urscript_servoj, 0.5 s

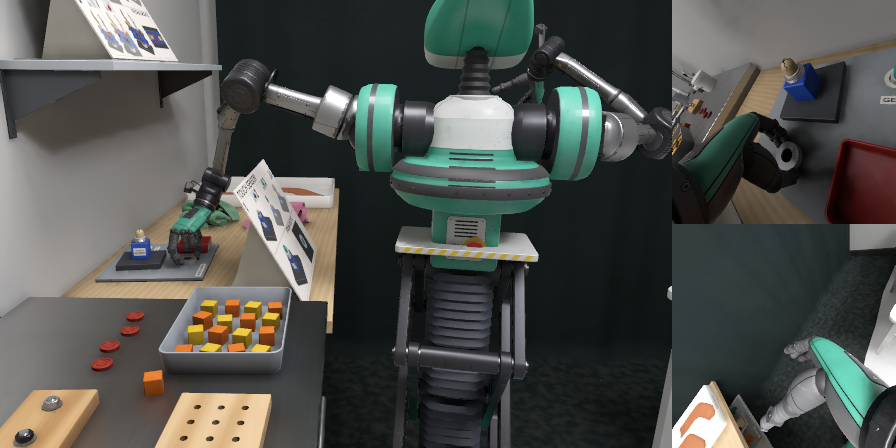R joints 83 53 -46 123 -116 91 -40, 497 -124 433, 50 72 -48, 60 -69 -41, 96, tips 15 -12 123, 21 106 124, 4 106 125, -13 107 122, -28 104 102. L joints 21 114 -78 91 90 -63 138, 60 703 25, -4 -4 -100, 89 -46 -2, 39, tips 15 -18 124, 24 -72 126, 7 -73 125, -10 -42 56, -22 -42 51. Torso joints 320. Base. Camera -1201 59 507, 94 18 -27, 19 -98 1
servoj([1.4555, 0.9234, -0.7995, 2.1410, -2.0280, 1.5962, -0.7066]) # right
rq_move(0) # right
set_thumb([0.015, -0.012, 0.123]) # right
set_index([0.021, 0.106, 0.124]) # right
set_middle([0.004, 0.106, 0.125]) # right
set_ring([-0.013, 0.107, 0.122]) # right
set_little([-0.028, 0.104, 0.102]) # right
servoj([0.3625, 1.9822, -1.3634, 1.5874, 1.5745, -1.1026, 2.4111]) # left
rq_move(151) # left
set_thumb([0.015, -0.018, 0.124]) # left
set_index([0.024, -0.072, 0.126]) # left
set_middle([0.007, -0.073, 0.125]) # left
set_ring([-0.010, -0.042, 0.056]) # left
set_little([-0.022, -0.042, 0.051]) # left
set_torso([0.320])
set_base([0.000, 0.000, 0.0000])

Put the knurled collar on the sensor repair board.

servoj([1.4548, 0.9249, -0.7987, 2.1418, -2.0272, 1.5955, -0.7069]) # right
servoj([0.3841, 2.0840, -1.3407, 1.6315, 1.6158, -1.1451, 2.3491]) # left
rq_move(132) # left
set_thumb([0.015, -0.017, 0.124]) # left
set_index([0.024, -0.078, 0.126]) # left
set_middle([0.007, -0.076, 0.125]) # left
set_ring([-0.010, -0.041, 0.058]) # left
set_little([-0.021, -0.040, 0.053]) # left
set_base([0.000, 0.000, 0.0001])
